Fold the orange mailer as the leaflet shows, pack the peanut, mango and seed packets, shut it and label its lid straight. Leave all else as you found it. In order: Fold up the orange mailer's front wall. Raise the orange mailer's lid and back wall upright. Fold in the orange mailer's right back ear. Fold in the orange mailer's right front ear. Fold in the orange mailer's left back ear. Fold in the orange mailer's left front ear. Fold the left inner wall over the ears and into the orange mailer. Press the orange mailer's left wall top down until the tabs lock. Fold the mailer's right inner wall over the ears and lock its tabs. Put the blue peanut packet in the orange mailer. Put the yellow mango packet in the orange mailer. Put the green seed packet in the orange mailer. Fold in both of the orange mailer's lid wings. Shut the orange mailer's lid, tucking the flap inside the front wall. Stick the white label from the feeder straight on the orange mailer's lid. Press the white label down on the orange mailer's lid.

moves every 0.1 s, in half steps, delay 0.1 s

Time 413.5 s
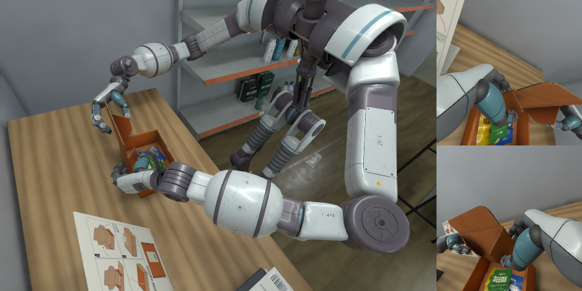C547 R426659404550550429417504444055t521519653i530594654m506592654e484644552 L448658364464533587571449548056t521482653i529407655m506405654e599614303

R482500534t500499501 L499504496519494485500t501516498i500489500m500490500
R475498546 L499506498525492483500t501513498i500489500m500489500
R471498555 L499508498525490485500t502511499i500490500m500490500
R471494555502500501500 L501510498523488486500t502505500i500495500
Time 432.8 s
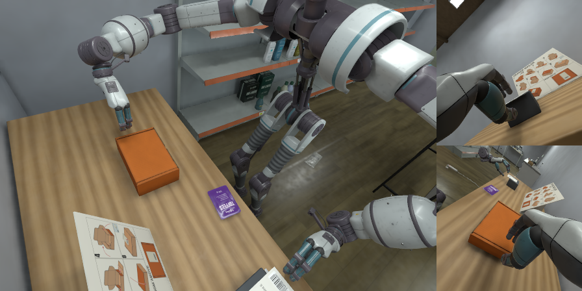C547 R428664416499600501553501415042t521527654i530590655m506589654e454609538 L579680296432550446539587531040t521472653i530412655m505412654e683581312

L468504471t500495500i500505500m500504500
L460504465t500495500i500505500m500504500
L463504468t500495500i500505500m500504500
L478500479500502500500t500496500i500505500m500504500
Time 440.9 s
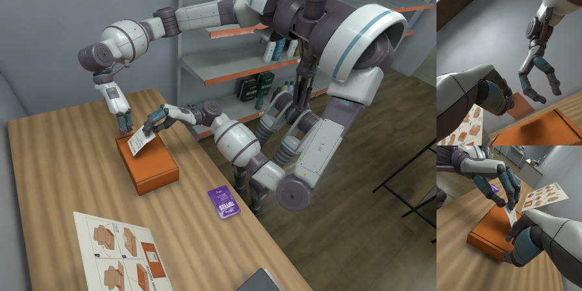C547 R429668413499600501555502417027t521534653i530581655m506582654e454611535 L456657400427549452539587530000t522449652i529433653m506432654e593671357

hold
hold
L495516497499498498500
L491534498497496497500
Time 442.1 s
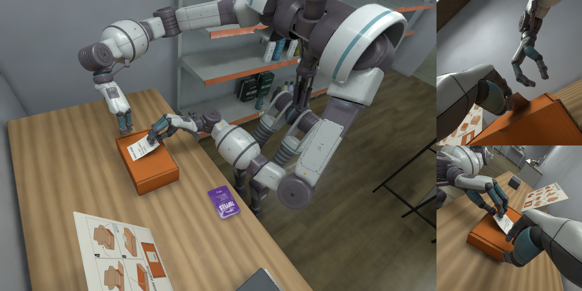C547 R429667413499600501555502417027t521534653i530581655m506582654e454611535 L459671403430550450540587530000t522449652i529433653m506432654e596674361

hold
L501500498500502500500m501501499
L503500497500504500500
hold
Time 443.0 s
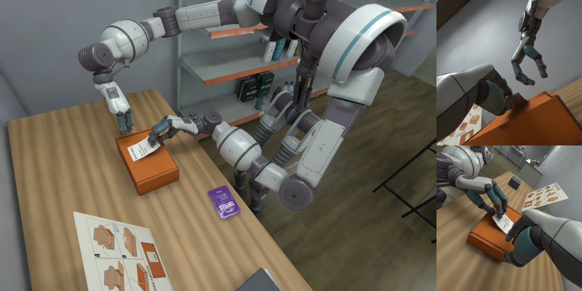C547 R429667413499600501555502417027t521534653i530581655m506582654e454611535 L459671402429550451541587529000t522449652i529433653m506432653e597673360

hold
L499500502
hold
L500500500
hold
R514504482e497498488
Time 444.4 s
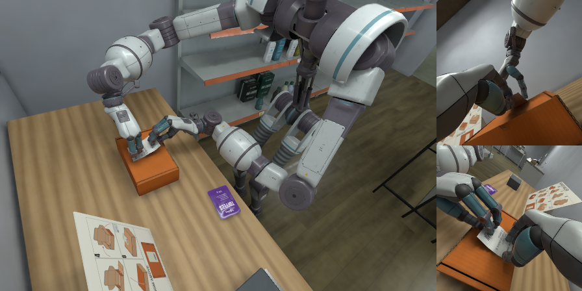C547 R442676392499600502555502417028t521534653i530581655m506582654e453618519 L459671402429550451541587529000t522449652i529433653m506432653e597673360

R500510500i500501500
hold
hold
Ri500502501
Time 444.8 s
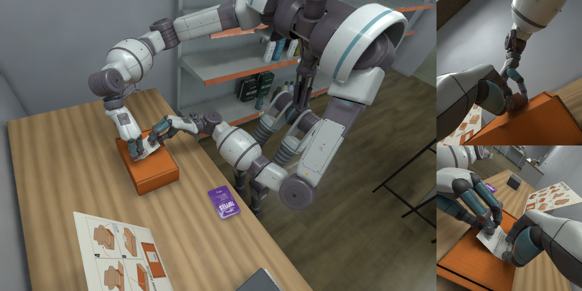C547 R443677392499600501555501417027t521534653i530580654m506582654e453619519 L459671402429550451541587529000t522449652i529433653m506432653e597673360

Rt500501500
Ri500503501 Lt501497499i500503499m500501500
Lt499500500i500501500m500501500
Lt500501500i500499500m500499500
Ri500504500
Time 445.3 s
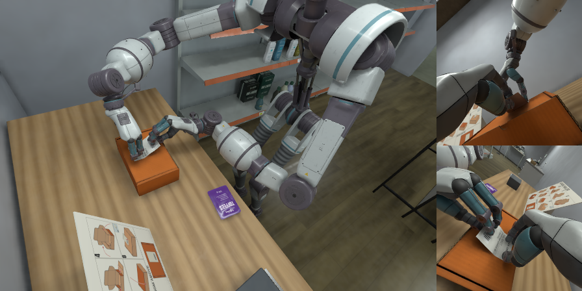C547 R443677392499600501555501417027t521534653i530580654m506582654e453619519 L459671402429550451541587529000t522450652i529433654m506432654e597673360

Lt500501500i500498500m500498500
Ri500504501 Lt500501500m500498500
Lt500506500i500495500m500495500
Lt500509500i500494500m500494500
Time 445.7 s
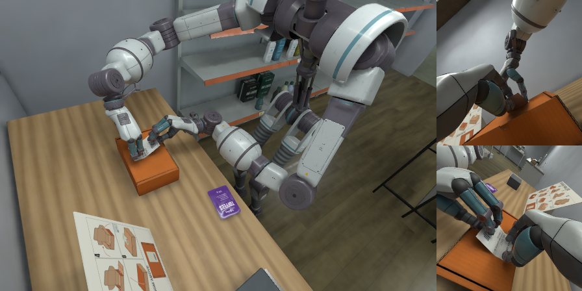C547 R443677392499600501555501417028t522534653i530582654m506582654e453619519 L459671402429550451541587529003t522453652i530430654m506429653e597673360

Lt500510501i500494501m500495501
Lt500509501m500497501
Li500498501
hold
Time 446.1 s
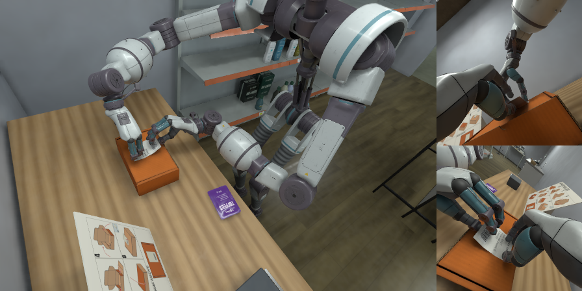C547 R443677392499600501555501417027t522534653i530582654m506582654e453619519 L459671403429550451541587529019t521463653i530424654m506424654e597673360

hold
hold
R503508503t499501499 L520500513t500499500
R506508507 L542498526t500498500
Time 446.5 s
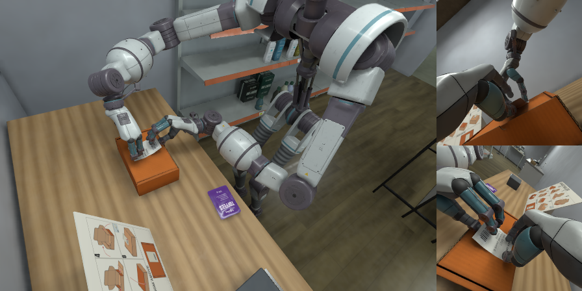C547 R443677392500600501555501417027t522535653i530582655m506582654e453619519 L461671403429550451541587529021t521465653i530424655m506423654e598673360

R506506509 L569488526t500497500e543506497
R508506508t500499500 L586476513t500496500e555500482
R515506511 L593470484e569488462
R522506515 L587470455e577478447
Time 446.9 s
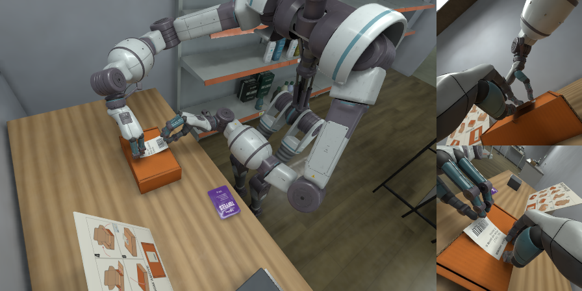C547 R444677393500600501555501416027t521535653i529583655m506582654e453619520 L475668406429550451541587529018t521462653i530424655m506423654e605674359

R523506517 L577470430e578464434
R523506519 L571472422e579456430
R523506519i501501500 L568470418e578448428
R525506518 L563472424e574446433
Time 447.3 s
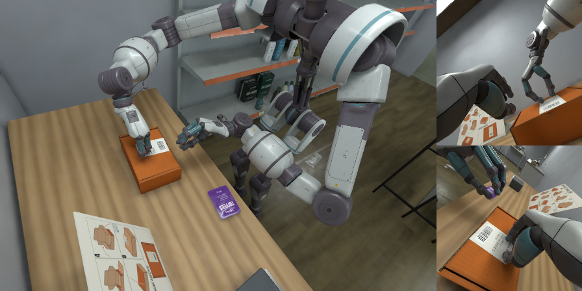C547 R449677396499600501555501416028t521534653i530583655m506582654e454619524 L491662391428550451541587529017t521461654i530424655m506423654e622667345

R525506518i501500500 L539482453
R523506519
R523506519 L500500500
R522506519i500500501
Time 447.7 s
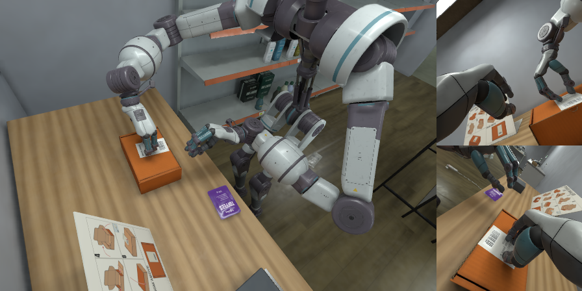C547 R454677400499600501555501416028t521534653i530582655m506582654e455619529 L498659383428550451541587529017t521461653i530424655m506423654e632659336

R523504519
R523506519
R516506512i500501500
hold
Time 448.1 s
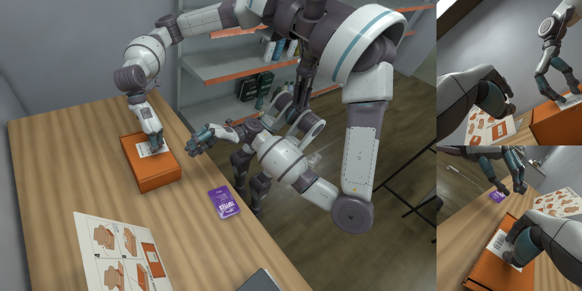C547 R459677403499600501555501416027t521534653i530581655m506582654e456619533 L498659383429550451541587529017t521461653i530424655m506423654e632659336

hold
Ri500501500
hold
hold
R499480504t500497500i500504500m500503500e493484504 L503498495t500501500i500498500m500498500
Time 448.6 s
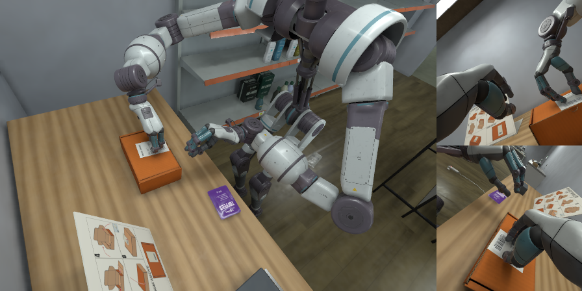C547 R459677403499600501555501416027t521534653i530582655m506582654e457619533 L498659383429550451541587529017t521461653i530424655m506423654e632659336

R495456514t500494500i500508500m500506500 L506494490t500505500i500495500m500495500
R480448536t501491501i500509500m500509500 L509490485t500508500i500492500m500492500
R469460562t501490501i500509500m500510500 L509492487t500510500i500490500m500490500
R459464581t500491500i500507500m500508500 L510494489t500511500i500489500m500489500
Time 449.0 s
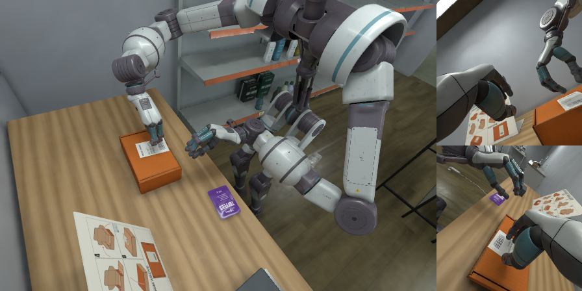C547 R456669408499600501555502417043t521527653i530590655m506589654e456614537 L499657380429550451541587529030t521467654i530417655m506417654e633658335

R455464588m500505500 L510492489t500509500i500492500m500492500
R451462591t500497500e515452573 L509492487
R451462589e516450568 L509494485i500498500
R451460589e519452565 L509494485
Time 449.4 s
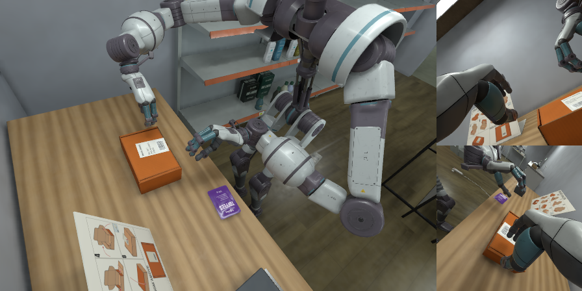C547 R447661427499600501555501417056t521520653i530596655m506596654e459606552 L501656378429550451541587529049t521477654i530408655m506407654e636656333

R456464584 L509494487
R472478553 L509492487
R490494519 L507492488
R499502498 L504496491
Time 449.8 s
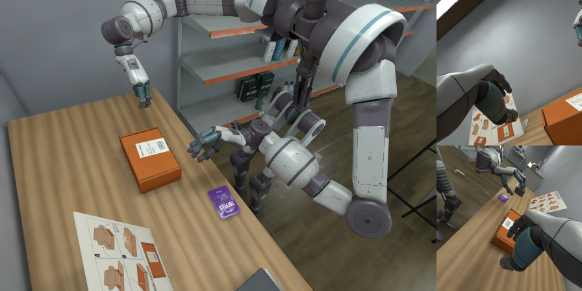C547 R440654442499600500555501417056t521520653i530596655m506596654e463597564 L503654375429550451541587529050t521477654i530407655m506407654e638653330

hold
hold
L501500502
R501500502
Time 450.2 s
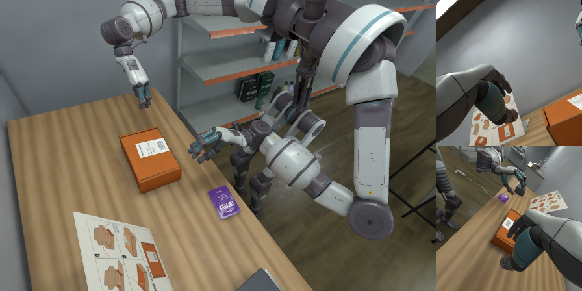C547 R440655441499600501555501417056t521520653i530596655m506596654e463598564 L503654375429550451541587529050t521477654i530407655m506407654e639652330

hold
hold
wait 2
R507504486500516500500 L491502498499512490500t500495500i500504500m500503500e499472471
R513510472500532500500 L480504495500524477500t500494500i500506500m500505500
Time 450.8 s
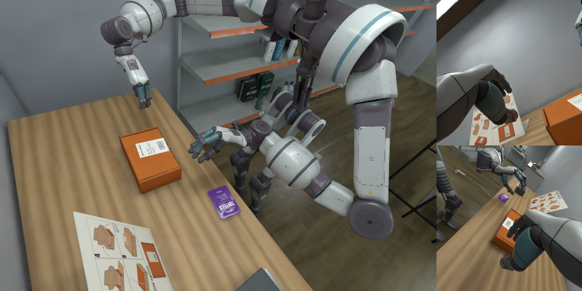C547 R440655441499600501554502416056t521520653i530596655m506596654e463598564 L503654375429550451541586529050t521477654i530407655m506407654e639651328

R518510464500538500500 L475504492499530473500
R517512463500538500500 L478506493499532473500t500497499m500501500
R515510463498540501500 L478506493501532473500t501493499i500505499m500502500
R516510465498540501500 L476506494501532473500t500499500i500501500m500500501
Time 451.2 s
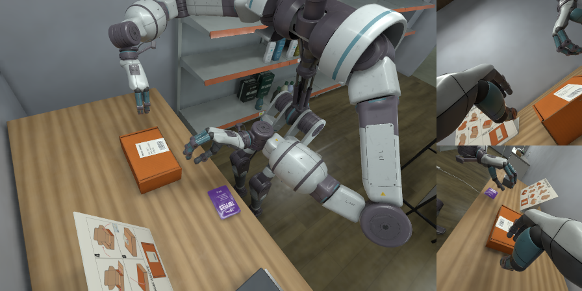C547 R443657434500600502533502406056t521520653i530596655m506596654e463598564 L499655374430561463559578518039t521471653i530413655m506412654e639641320

R516510467498538501500 L474504494501532473500t500497500i500502500m500501500e487430450
R516512465499538502500 L474504494501530473500t500503500i500498500e481428451
R516512465499540502500 L474506494501530473500e478430454
R515510463498540501500 L474506494501532473500e475430459
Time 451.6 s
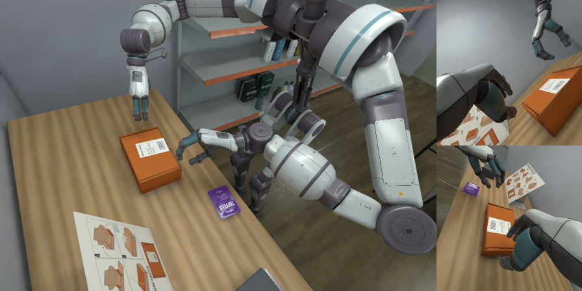C547 R446659427500600502505502400056t521520653i530596655m506596654e463601563 L494657374437574477576565503034t521468653i530415655m506413654e636628310

R516512465500538500500 L476506494501532473500e469430460
R516508465501538502500 L474504494501532473500e461428462
R516510465499540502500 L474506494501530473500e454426464
R514510465499540502500 L472504495503530472500
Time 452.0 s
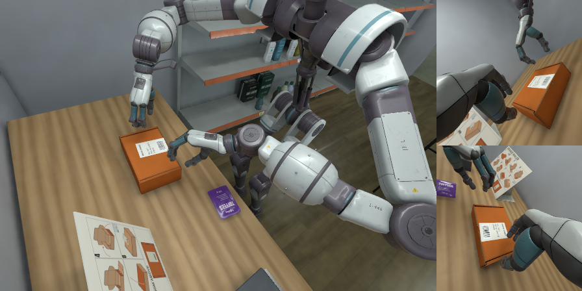C547 R449661419501600503473503404056t521520653i530596655m506596654e462607556 L488660373451587490586547482037t522471653i530413654m506413654e626610300

R514514467499538502500 L472504495503530472500
R514516467501538502500 L472504495501532473500e436428477
R514518467500538500500 L472506497501532471500e431434483
R514518467498540501500 L470506497501530471500e424426485
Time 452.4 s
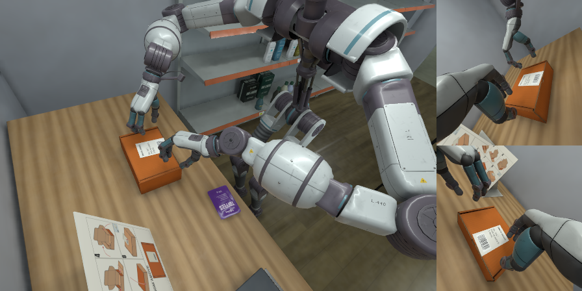C547 R452665412502600502447502415056t521520653i530596655m506596654e461616547 L483662373467594499588530463037t522471653i530413654m506413654e613596296

R513522470499540502500 L470504495501530473500
R513526472501538502500 L470508495501530473500
R511526472501538502500 L467524498502526475500
R511526472501538502500e505544441 L465538501501522479500
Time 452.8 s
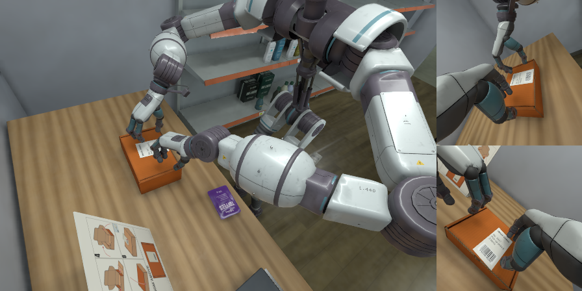C547 R455669405502600501425502434056t521520653i530596655m506596654e462627536 L478664372486599503582513444037t522471653i530413654m506413654e596582295

R512530474502536501500 L470550504500514485500
R509530477502530501500 L478552504e460516512
R507528488501518502500 L490542501e479516507
R503522495 L498528501e493512504
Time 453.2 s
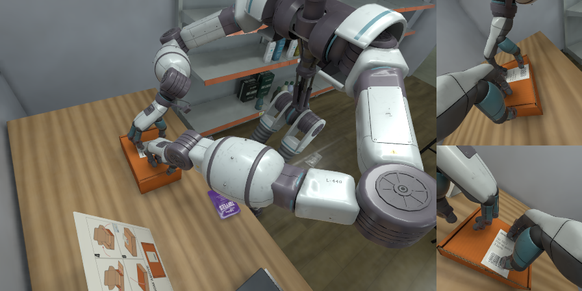C547 R457675401502600501412503452056t521520653i530596655m506596654e463633528 L472673373495600504578507438037t522471653i530413654m506413654e587583297

R502514501 L502516501
hold
R501510502
hold
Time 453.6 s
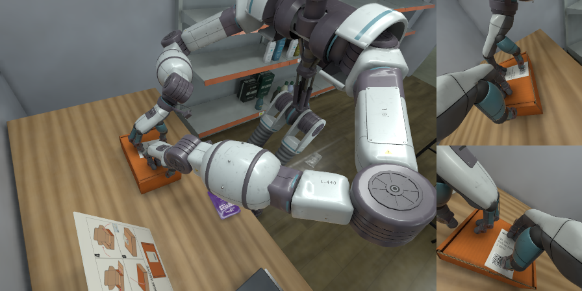C547 R457677400501600500411501455056t521520653i530597655m506596654e464634527 L472676373494600504578507438037t522471653i530413654m506413654e586585298

Lm500499501
L502510499m500499502
Li501499501
R498508499503498497500 L502512499
R494508500503496497500
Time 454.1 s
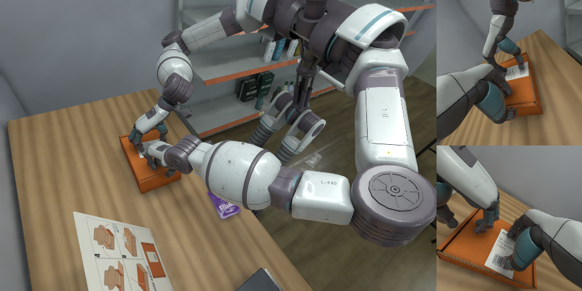C547 R457677400500600500411500454056t521520653i530596654m506596654e464635527 L472676373493600505578508438037t522471653i530414655m506414654e586585298

R491508498
R491508498501496498500
R491508498501496498500 Li500499500m500498501
R491508498501496498500i500504501 Lm500497502
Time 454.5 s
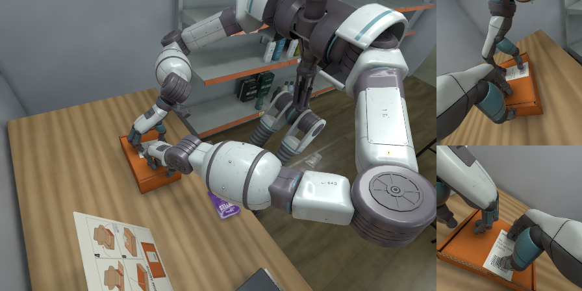C547 R456677400501600500412501452054t521520653i530592654m506595654e464634528 L472676373493600505578508438037t522471653i530414655m506414654e586585298

R491508496503496497500i500505501
R489508497504496499500i500507501 Li500499500
R489508497502496499500i500508501m500501501
R489510497501496498500i500509501 Lm501497502
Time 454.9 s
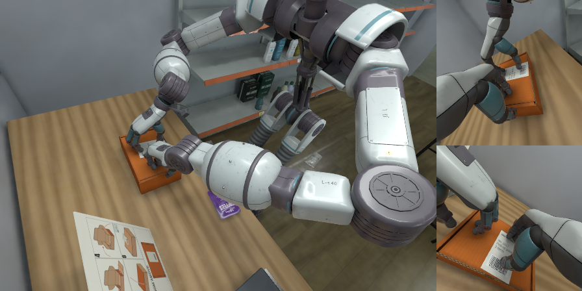C547 R454677399501600500414501449054t521520653i530592654m506596654e464633528 L472676373493600505578508438037t522471653i530413655m506414654e586585298

Ri500509501
Ri500509501 Lm501496502
Ri500510501m500502500
Rm500503500
R496506501i500511501 L502508499t500502500i500497500m500494502
